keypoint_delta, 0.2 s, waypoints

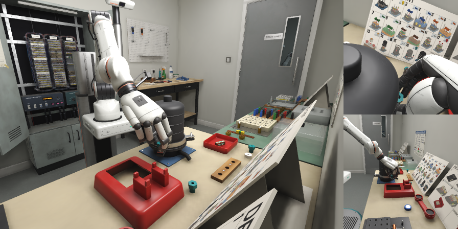R -42 271 567, 20 97 16, 62 0 -79, 22, tips 21 45 177, 34 89 178, 9 89 178, -14 57 85, -31 58 76. Base. Camera 361, 0 29 96, 100 -1 0

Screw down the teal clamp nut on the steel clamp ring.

R505500494479500508504500513t500497500i500504500m500504500r500500500l500500500 B500500500
